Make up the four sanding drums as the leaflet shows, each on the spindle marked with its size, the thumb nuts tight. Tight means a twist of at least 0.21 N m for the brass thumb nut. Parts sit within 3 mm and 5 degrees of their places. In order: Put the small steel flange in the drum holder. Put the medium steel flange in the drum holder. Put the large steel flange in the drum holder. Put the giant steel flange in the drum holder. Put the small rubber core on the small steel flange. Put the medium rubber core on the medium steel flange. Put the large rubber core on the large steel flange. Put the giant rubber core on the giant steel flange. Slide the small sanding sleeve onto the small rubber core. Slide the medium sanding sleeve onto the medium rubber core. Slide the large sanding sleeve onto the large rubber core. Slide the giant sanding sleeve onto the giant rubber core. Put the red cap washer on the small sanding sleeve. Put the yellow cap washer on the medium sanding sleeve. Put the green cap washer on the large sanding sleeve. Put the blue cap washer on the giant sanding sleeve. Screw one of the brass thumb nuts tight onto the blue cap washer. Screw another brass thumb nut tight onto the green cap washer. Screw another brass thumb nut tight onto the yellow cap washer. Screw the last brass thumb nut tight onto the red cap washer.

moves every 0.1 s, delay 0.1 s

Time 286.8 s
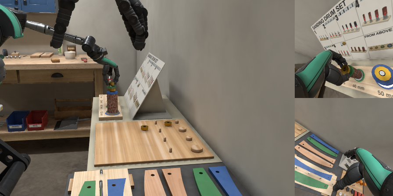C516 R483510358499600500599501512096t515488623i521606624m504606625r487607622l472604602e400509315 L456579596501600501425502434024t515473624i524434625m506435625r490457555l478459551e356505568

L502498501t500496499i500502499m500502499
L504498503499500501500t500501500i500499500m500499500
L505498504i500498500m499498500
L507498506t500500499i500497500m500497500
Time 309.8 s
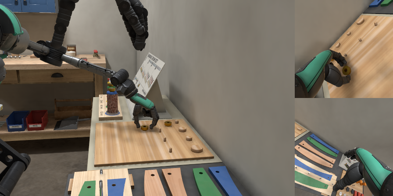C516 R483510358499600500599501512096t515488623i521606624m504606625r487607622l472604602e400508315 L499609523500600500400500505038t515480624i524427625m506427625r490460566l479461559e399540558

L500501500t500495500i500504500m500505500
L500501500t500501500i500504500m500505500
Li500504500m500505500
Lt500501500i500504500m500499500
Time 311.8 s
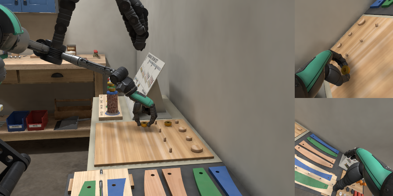C516 R483510358499600500599501512096t515488623i521606624m504606625r487607622l472604602e400509315 L499605524500600500400500503024t515475624i524435625m506436625r491459557l479459552e398538559

L482470538500488500500t501484496i499507498m500508497r499499499
L479474542500486500500i499508498r500499499
L477479545500485500500
L477481546500484500500r500499500
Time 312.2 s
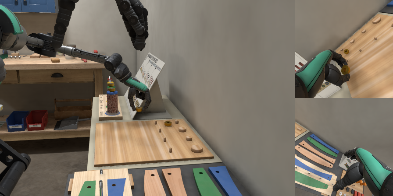C516 R483510358499600500599501512096t515488623i521606624m504606625r487607622l472604602e400509315 L492593538500600500401500487024t515475624i524436625m506436626r490458556l478458551e389530565

L477482547499483501500
L477483547499483501500
L477484547500483500500
L478484547500482500500
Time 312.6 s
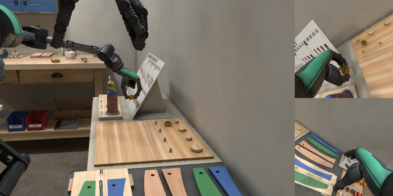C516 R483510358499600500599501512096t515488623i521606624m504606625r487607622l472604602e400509315 L484586555500600500405500468024t515475624i524436625m506436626r490457556l478458551e377522569

L477483548500482500500
L477483548500482501500
L477484547500482501500
L477484547500482500500
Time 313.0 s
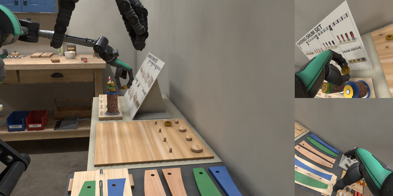C516 R483510358499600500599501512096t515488623i521606624m504606625r487607622l472604602e400509315 L473578577500600500418500442024t515475624i524436625m507436626r490457556l478458551e368516570

L477484547501483500500
L477483547501484500500
L477484547500485500500
L477486548500486500500
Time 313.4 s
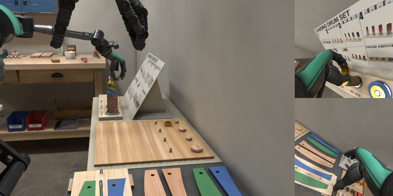C516 R483510358499600500599501512096t515488623i521606624m504606625r487607622l472604602e400509315 L464572596500600500435500424024t515475624i524436625m507436626r490457556l478458551e363511569

L478490547500487501500
L479494544500489501500
L484503532500492500500
L490511520501495500500
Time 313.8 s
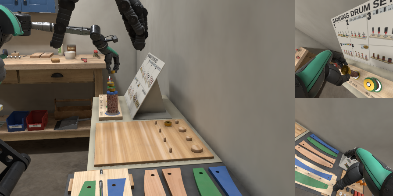C516 R483510358499600500599501512096t515488623i521606624m504606625r487607622l472604602e400509315 L455568615500600499450499414024t515475624i524436625m507436626r490457556l478458551e361509569

L496510509501497500500
hold
L500500500
hold
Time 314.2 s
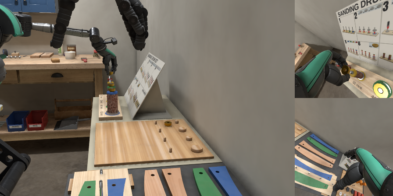C516 R483510358499600500599501512096t515488623i521606624m504606625r487607622l472604602e400509315 L452571621500600500454500411024t515475624i524436625m507436626r490457556l478458551e361510569

Lt502484496m499509496
L500502500
L500504500501500501500
L500505499
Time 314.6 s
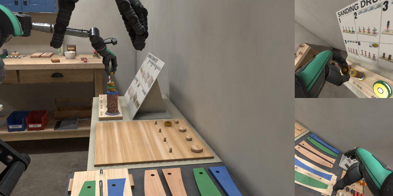C516 R483510358499600500599501512096t515488623i521606624m504606625r487607622l472604602e400509315 L452571621500600500454500411024t515475624i524436625m506436625r490457556l478458551e361510569

L500505499501500501500
L500505500501500501500
L500505500501500501500
L500505500501500501500
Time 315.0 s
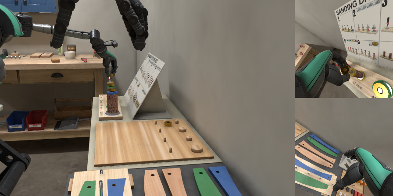C516 R483510358499600500599501512096t515488623i521606624m504606625r487607622l472604602e400509315 L452574621498600502454501411024t516475624i524436625m506436625r490457556l478458551e362510569

L500506499501500501500
L500505500
L500505500
L500504500
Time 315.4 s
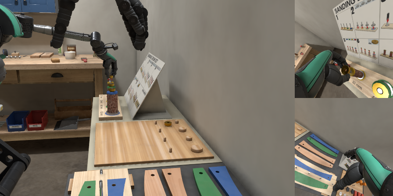C516 R483510358499600500599501512096t515488623i521606624m504606625r487607622l472604602e400509315 L452576621497600503454501411024t516475624i524436625m506436625r490457556l478458551e363511569

L500504500
L500504500
L500504500
L500505500
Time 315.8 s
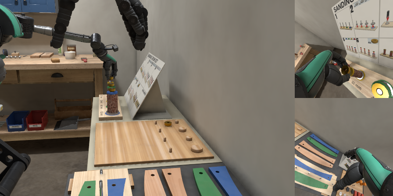C516 R483510358499600500599501512096t515488623i521606624m504606625r487607622l472604602e400509315 L452578621497600503454501411024t516475624i524436625m506436625r490457556l478458551e363511569

L499505500
hold
L500500500t500484496m500508497
hold
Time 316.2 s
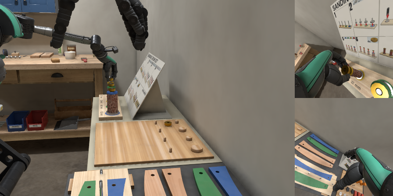C516 R483510358499600500599501512096t515488623i521606624m504606625r487607622l472604602e400509315 L452580621497600503454501411024t516475624i524436625m506436625r490457556l478458551e363512569

hold
L500499501499500498500t500492498i499504499m500504498
L500498502497500497500t501500500i500501500m500501500
L501498504t500501500i500499500m500499500
L502498505t500501500i500498500m500498500
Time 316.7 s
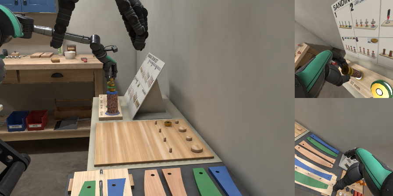C516 R483510358499600500599501512096t515488623i521606624m504606625r487607622l472604602e400509315 L452579621499600500454500411026t516477625i524436625m506436625r490457556l478458551e363511569

L504499507t500500499i500497500m500497500
L505499509t500499499i500496500m500496500
L505500510t500502499i500490500m500490500r500502503l500502503
L504500511t500505499i500486500m500485500r500503504
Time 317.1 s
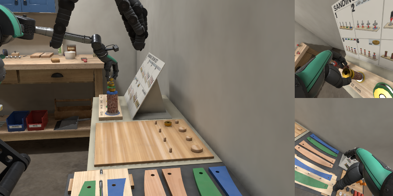C516 R483510357499600500599501512096t515488623i521606624m504606625r487607622l472604602e400509315 L454579623500600500454500411040t515487625i524432625m506432625r490457556l478458551e365513569

L500499514t500507499i500483500m500483500r500502506l501502506
L497499516t499504500l500500504
L496499518t498500500l500500502
L499500518t497495500r500500502l500500502
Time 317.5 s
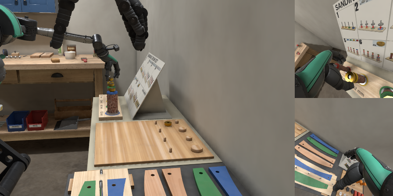C516 R483510357499600500599501512096t515488623i521606624m504606625r487607622l472604602e400509315 L454579627500600500454499411070t517501624i524415625m506416625r490460562l478460556e367514569

L506500515t499492500r500500502
L512500510t502491500r500500502
L515500505t504492500m501499500r500500502l501500501
L516499499t506493501r500500502
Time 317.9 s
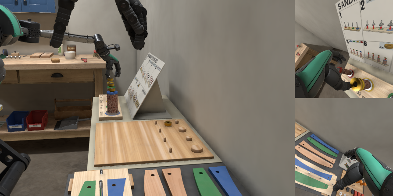C516 R483510358499600500599501512096t515488623i521606624m504606625r487607622l472604602e400509315 L455579634500600500454500411067t510496623i524413625m506414625r490460564l478460558e370517570

L516500493t508496501l500500501
L514500488t509500501l500501501
L508500485t509504501
L502501484t507507500
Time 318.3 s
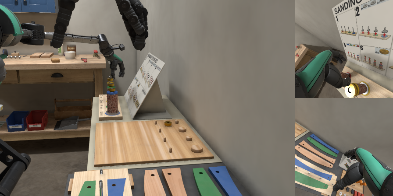C516 R483510358499600499599501512096t515488623i521606624m504606625r487607622l472604602e400509315 L460579632500600500454500411058t513486624i524413625m507413625r490460566l478461559e374520569

L495501486t503509500
L490501489t501511500
L486500495t498508500
L485501500t495506500
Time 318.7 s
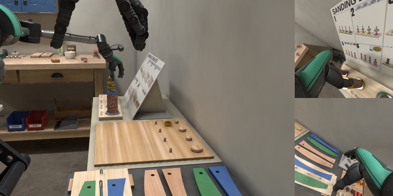C516 R483510357499600500599501512096t515488623i521606624m504606625r487607622l472604602e400509315 L459579626500600500455500411066t522494624i524413625m507413625r490460566l478461559e371517569

L485501506t493504500
L487500511t492501500
L492500514t491497500
L498500516t490492500
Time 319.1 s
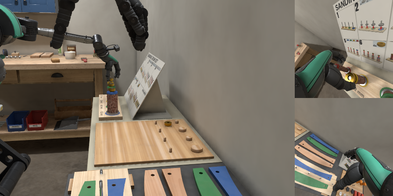C516 R483510357499600500599501512096t515488623i521606624m504606625r487607622l472604602e400509315 L454580628500600500455500411075t521504624i524413625m507413625r490460566l478461559e367515569

L505500516t492489500
L511500512t497488500
L515500505t501491500
L516499499t504493501
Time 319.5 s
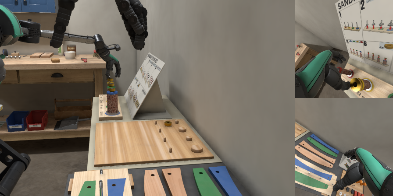C516 R483510358499600500599501512096t515488623i521606624m504606625r487607622l472604602e400509315 L455580634500600500454500411066t508494623i524413625m507413625r490460566l478461559e370517570

L514499493t506497501e510501500
L511499489t507500501e506498500
L507500487t508504501e500499500
L502502485t508508501
